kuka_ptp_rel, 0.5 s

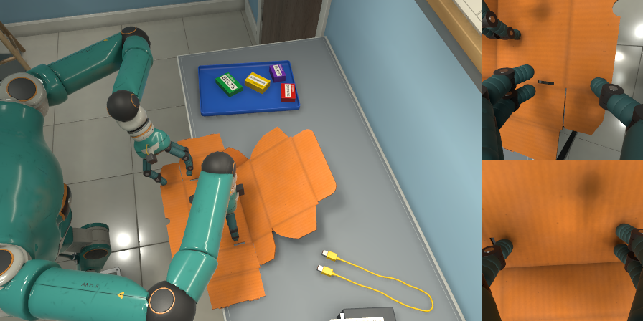R joints 121 56 -78 97 93 -86 -23, 553 -91 19, 9 1 -100, -3 100 1, 108, tips 0 -62 146, 12 62 147, -12 63 146. L joints 105 59 -53 137 -107 87 -80, 433 32 61, 37 -33 -87, -93 -6 -37, 58, tips 0 38 146, 12 -37 146, -12 -37 146. Torso joints 312. Base. Camera 466 -568 991, 13 54 -83, 98 -21 1

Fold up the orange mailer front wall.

R: PTP_REL {A1 0.15, A2 -1.47, A3 0.27, A4 -4.13, A5 2.99, A6 -2.23, A7 -2.88}
R: GRIP(90.1)
R: SET_thumb({thumb_x 0.0, thumb_y -1.4, thumb_z -0.2})
R: SET_index({index_x 0.0, index_y 0.9, index_z -0.4})
L: PTP_REL {A1 15.62, A2 -19.17, A3 -18.91, A4 -1.53, A5 -4.29, A6 15.90, A7 21.53}
L: GRIP(58.0)
SET_torso({t1 -0.8})
